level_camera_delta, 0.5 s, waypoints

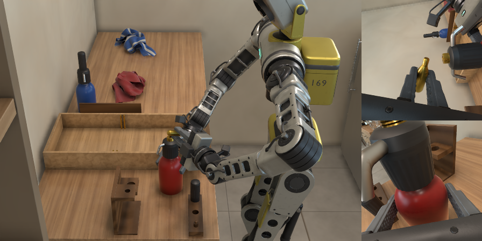R -31 976 1302, -47 36 -80, -86 0 50, 79. L -8 820 1254, -56 -5 83, -31 94 -15, 17. Base. Camera 1070, 0 52 85, 100 0 0

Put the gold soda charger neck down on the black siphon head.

R500499500500500500491 L483498537466541605496 B500500500
